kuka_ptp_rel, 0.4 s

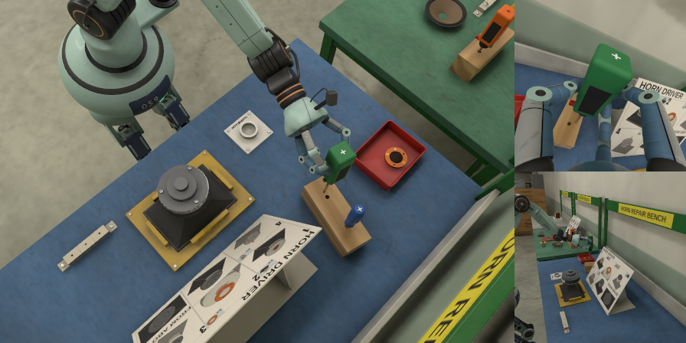R joints -17 19 115 -132 43 -116, 635 73 1112, 92 -23 -31, -27 -96 -8, 36, tips 0 -36 146, 16 14 143, -10 17 141. Torso joints 273. Base. Camera 769 -290 1909, -27 29 -92, 71 70 1

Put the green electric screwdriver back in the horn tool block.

PTP_REL {A1 -0.44, A2 2.80, A3 -1.33, A4 -0.58, A5 1.11, A6 1.16}
GRIP(20.8)
